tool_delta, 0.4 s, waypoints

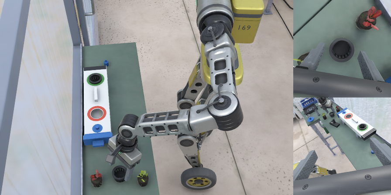R -16 775 1188, -23 48 -84, -96 6 29, 110. L -88 1056 540, -19 96 -19, -70 1 72, 70. Base. Camera 1971, 0 78 63, 100 0 0

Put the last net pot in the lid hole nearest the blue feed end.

R500500500 L500500513500500500500 B500500500
